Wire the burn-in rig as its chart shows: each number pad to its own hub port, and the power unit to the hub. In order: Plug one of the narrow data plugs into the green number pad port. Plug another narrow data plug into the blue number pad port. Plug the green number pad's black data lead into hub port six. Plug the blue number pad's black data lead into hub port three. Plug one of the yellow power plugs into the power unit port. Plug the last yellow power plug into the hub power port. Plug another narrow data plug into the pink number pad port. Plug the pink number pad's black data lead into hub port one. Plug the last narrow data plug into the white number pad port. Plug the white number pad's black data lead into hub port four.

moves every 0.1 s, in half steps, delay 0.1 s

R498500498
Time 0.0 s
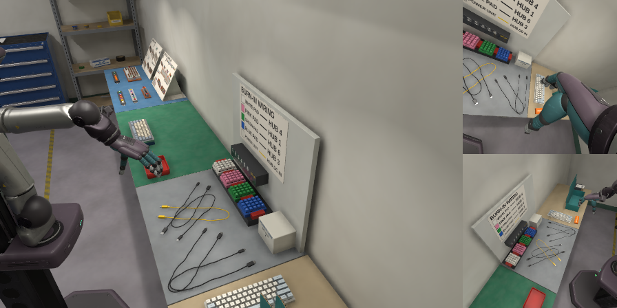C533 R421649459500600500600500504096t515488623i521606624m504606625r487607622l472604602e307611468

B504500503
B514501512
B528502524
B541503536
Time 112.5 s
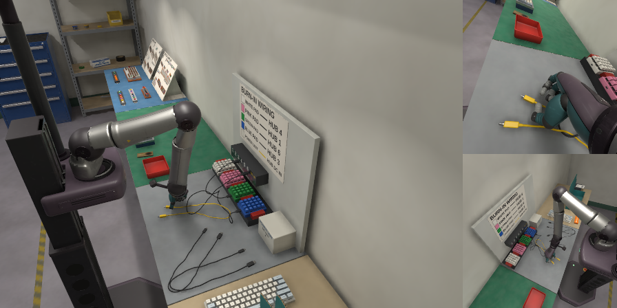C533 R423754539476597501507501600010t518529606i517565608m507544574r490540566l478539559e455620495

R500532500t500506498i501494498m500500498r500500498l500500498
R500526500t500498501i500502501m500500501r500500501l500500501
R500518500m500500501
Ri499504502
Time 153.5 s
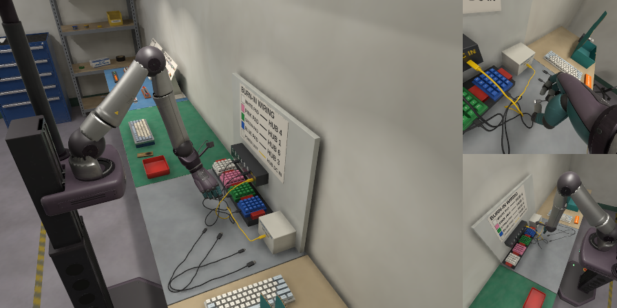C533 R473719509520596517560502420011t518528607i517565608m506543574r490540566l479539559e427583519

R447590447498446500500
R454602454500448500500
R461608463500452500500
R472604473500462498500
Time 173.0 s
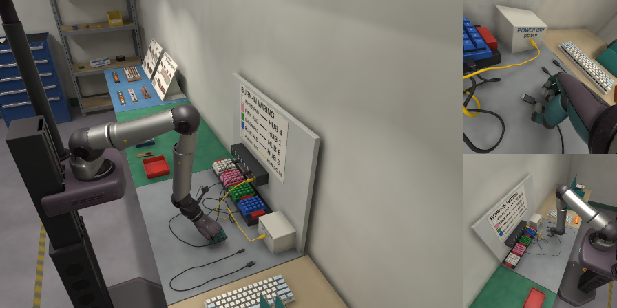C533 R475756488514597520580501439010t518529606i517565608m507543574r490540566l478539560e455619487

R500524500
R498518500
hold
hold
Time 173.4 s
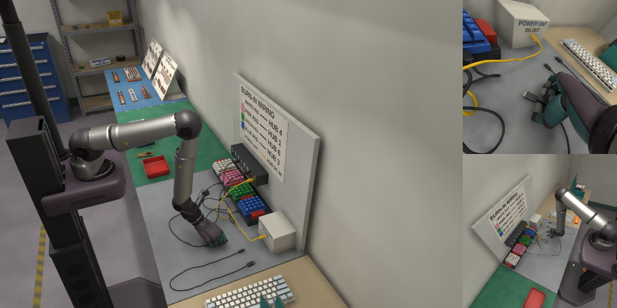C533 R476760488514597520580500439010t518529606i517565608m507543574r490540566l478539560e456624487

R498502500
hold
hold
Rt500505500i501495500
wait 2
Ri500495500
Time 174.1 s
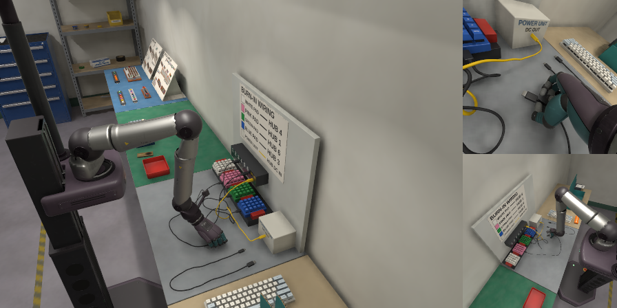C533 R475760488515597520580500439006t518531606i518562608m507543574r490540566l478539560e456625487

Ri500495500
Rt499498500i500495500
Rt500497500i501495500
Ri501495500
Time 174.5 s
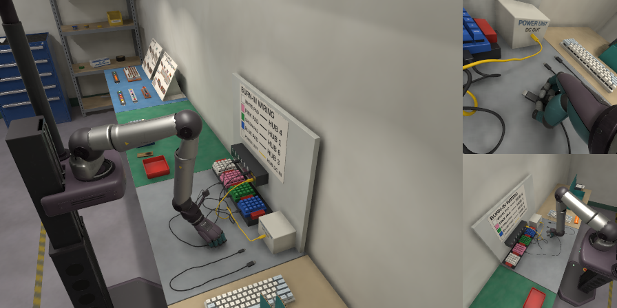C533 R476760488515597519579500439002t518532606i519556608m507543574r490540566l478539560e456625487

Ri501495500
Rt500504499i500497498
Rt501512495i502491494m500500498r500500498l501500498
Rt502519491i503486489m500500497r500500497
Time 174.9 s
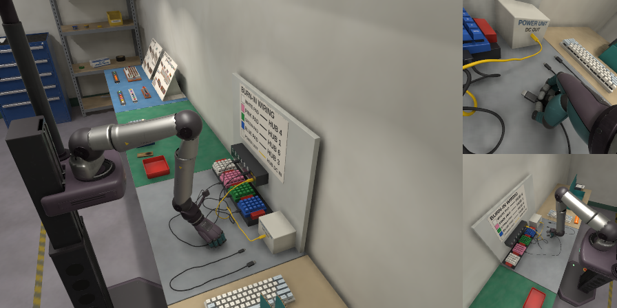C533 R476760488515597519579500439001t518531606i519552607m507543574r490540566l478539560e456625487

Ri503487492m500500497l501500497
Rt501512495i502490495m500500497r500500497
Rt501509496i502492496m500500497r500500497l501500497
Ri502492495m500500497r500500497
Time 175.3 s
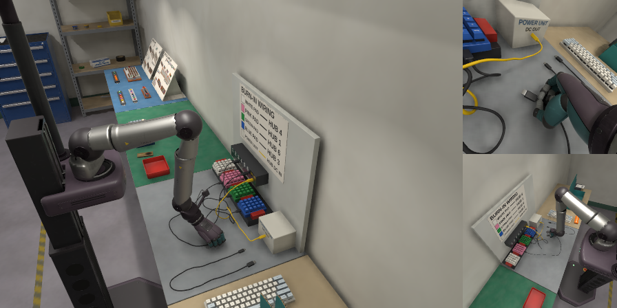C533 R475760488514597520580500439000t518536605i519551607m507543570r490540563l479539557e456625487

Rt501512494i502490493m500500497r500500497l500500498
Rt502514493i503488492m500500497r500500497l500500498
R498498498t502516491i503486490m500500497l500500498
R498490498t502518489i503484488m500500497r499501498l500501498
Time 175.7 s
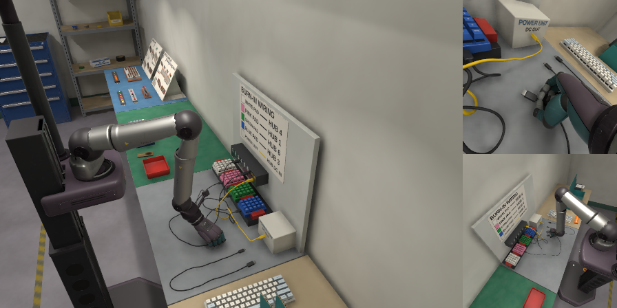C533 R475760488514597520580500439000t518536606i519551607m507544566r491540559l479540554e456625487

R500478498t502519488i504483487m500501498
R500464498t502516491i503486490m500501498l500501498
R500454500t501511494i502490493m500501498r500501498
R498454500t501509496i502491495m500501498l500501499
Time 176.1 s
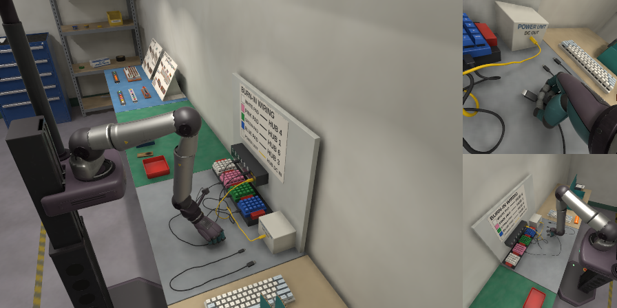C533 R476757488514597520579500439000t518537606i519551608m507544563r490540557l479541552e456622487

R498460500m500501499r500501499
R498474500t501510495r500502500
hold
hold
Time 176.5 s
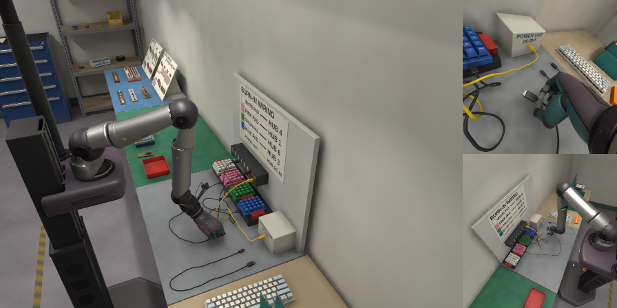C533 R475751488515597520579500439000t518536607i519550608m507545562r490542556l478542551e454615488

R498498498
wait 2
R496484501
R494466501
R487444506498504500500
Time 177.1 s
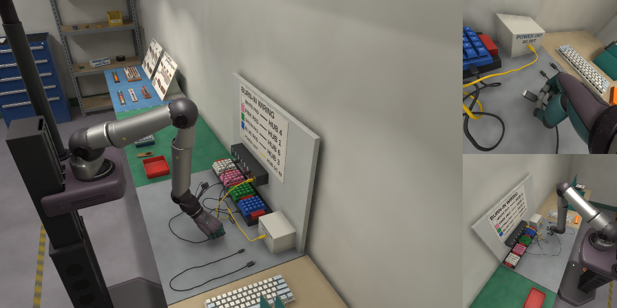C533 R475750488514597520579500439000t518536607i519550608m507545562r490543556l478542551e454614488

R477428509498506500500
R458416522498512500500
R444408532498516500500
R430406550496520501500t501511494i502490493m500500501
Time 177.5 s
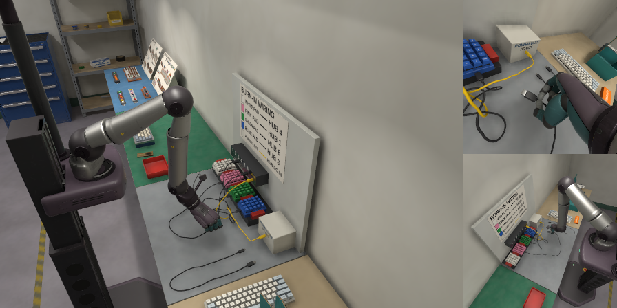C533 R472740490515597518578500437000t518536607i519550608m507545562r490543556l478542551e449603491

R422408565496522503500t502513493i503488492
R422418583494524503500t502515491i503487490e423418587
R424426597494526503500t502517490i503485489
R434438610494526503500t502519489i504484487
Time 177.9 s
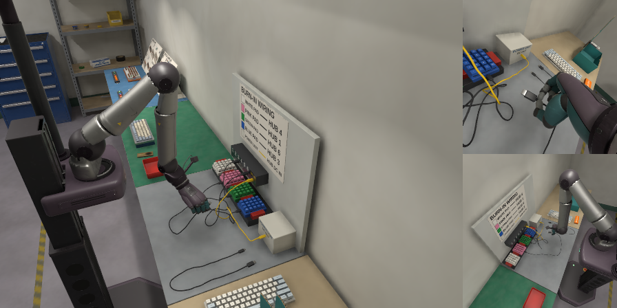C533 R462726497516597515571499429000t518537607i519550608m507545563r490543556l478542551e438588503

R443446618497528504500t503520487i505482485
R456456629497528504500i504482485
R469462635497530506500t503520487
R484472641497528506500
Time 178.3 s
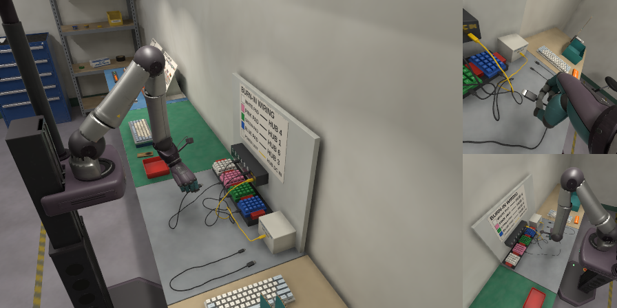C533 R452715515517598510559497419000t517537607i519551608m507545563r490543556l478542551e426580515

R496478642497528506500
R511486642497528506500
R520492639497526506500
R534502637499524504500
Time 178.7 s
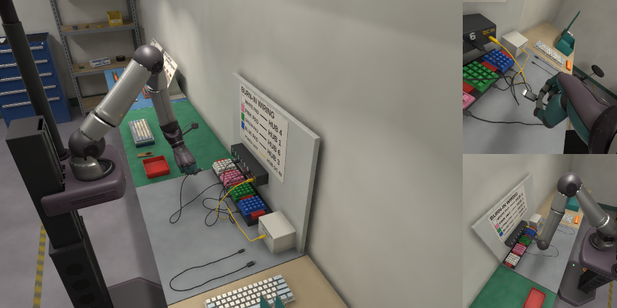C533 R450710541515599504543497410000t517537607i519551608m507545563r490543556l478542551e425583523

R543510629499522504500
R552518618498520502500
R554524602498518502500
R553530580500512502500
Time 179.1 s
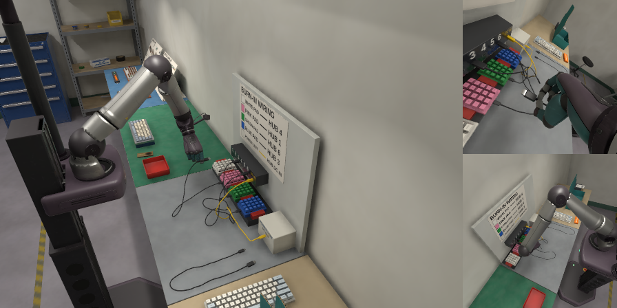C533 R457712564513599500530496405000t517537607i519551608m507545563r490543556l478542551e429595533

R548530560
R539526539502504500500
R529520524
R518512512t502516490i503485488m500500499r499501499
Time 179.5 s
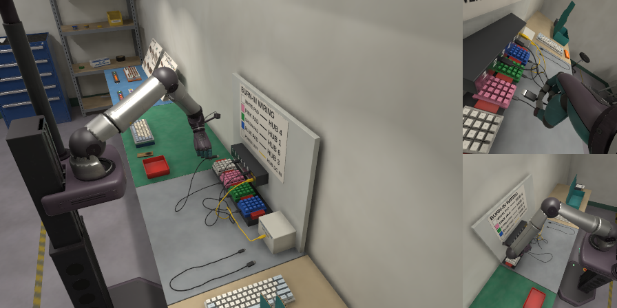C533 R466717575512599499525496403000t517537607i519551608m507545563r490543556l478542551e432607540

Rt501512494i502489492l500501499
Rt501510495i502490493
hold
R499498496
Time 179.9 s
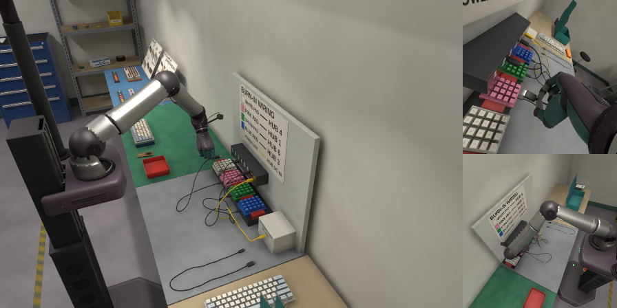C533 R468718577512599499524496403000t517537607i520551609m507545562r489543555l478542550e432610541

hold
hold
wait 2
R508498501502496502500
R521498503504492503500
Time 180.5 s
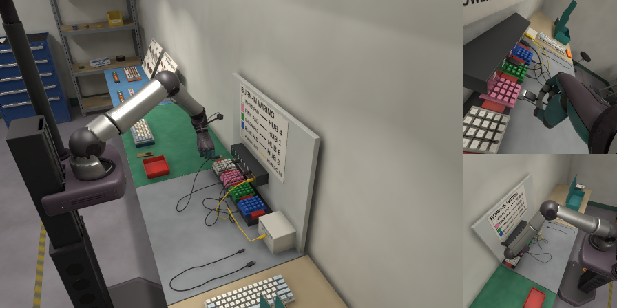C533 R468718577512599499524497403000t517537607i519551609m507545562r489543555l478543550e432610541

R533498506509490505500
R541498507511488505500
R543496506511486507500
R543496506511486507500
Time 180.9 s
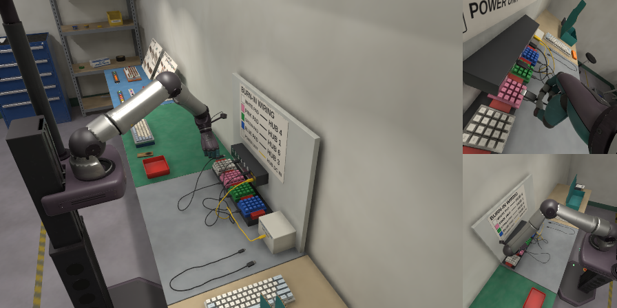C533 R474718579509599504530501405000t517537607i519551609m507545562r489543555l478543550e434610539

R539496507509490505500
R533498506506494503500
R523498505
R515498504
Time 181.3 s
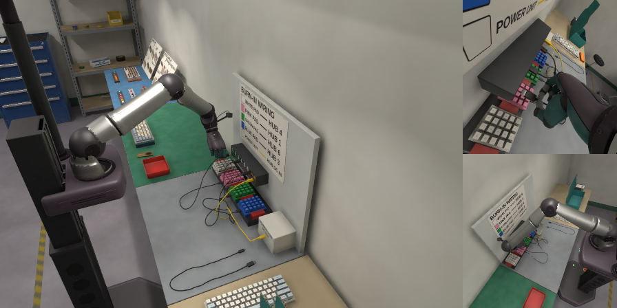C533 R480718580506599509535507407000t517537607i519551609m507545562r489543555l478543550e437611536

hold
hold
R500498498
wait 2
R502498498502500500500
R504498497504500501500
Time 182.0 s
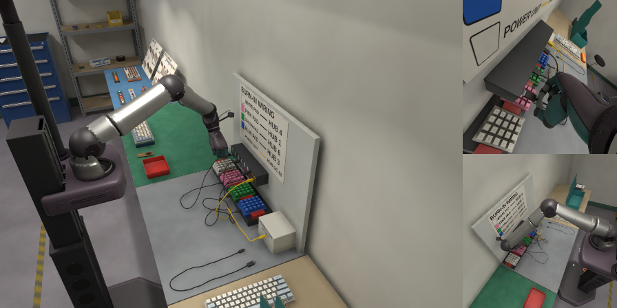C533 R481718581506599510536507407000t517537607i519551609m507545562r489543555l478543550e437612536

R508498499
R508498499
R508500501
R508498501t501511494i502489492m500500501l501499501
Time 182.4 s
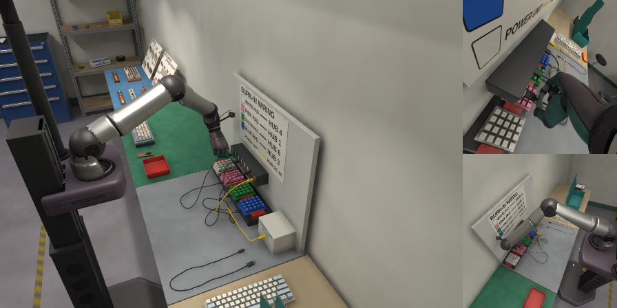C533 R482718581505599511536509407000t517537607i519551609m507545562r489543555l478543550e438612535

R508498501t502513493i503488491
Rt502515491i503486489
Rt503517490i504484488
Rt503518488i504483486
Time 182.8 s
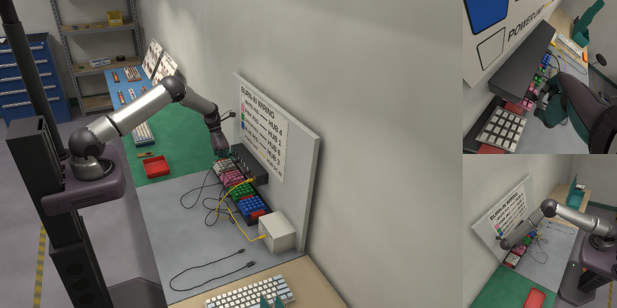C533 R483718582505599511536509407000t517537607i519551609m507545563r489543556l478542551e438613536

Rt504520487i505481485
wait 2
R508498501i505481484
R514498502
R517498504
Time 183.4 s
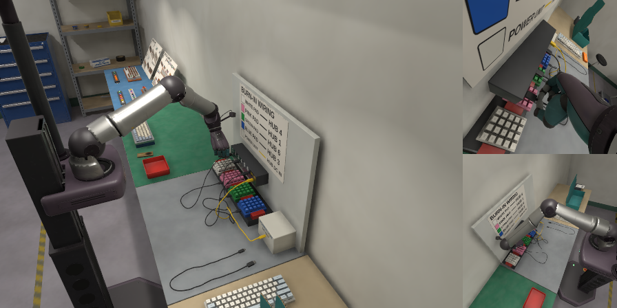C533 R483718582505599511536509407000t517537607i519551609m507545563r489543556l478542551e438613536

R519498504
R516496502
R512496500
R508496499502500498500
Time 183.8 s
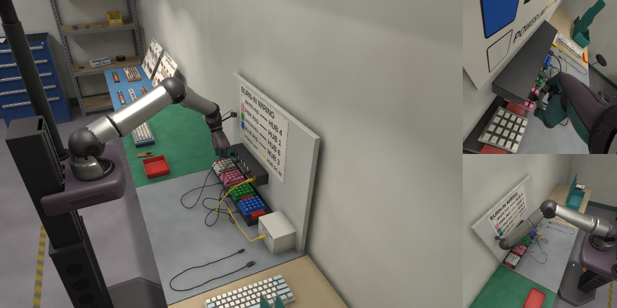C533 R484719582504599511536509407000t516537607i519551609m507545563r489543556l478542551e438615536

R504496497
R499496496
R495496495
hold
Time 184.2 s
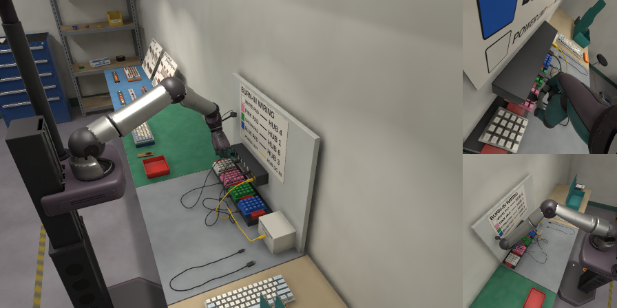C533 R484718582505599512536509407000t516537607i519551609m507545563r489543556l478542551e438614536

hold
hold
Rt503519488i504483486
Rt503516490i504485488
Rt503514492i503487490r500499501
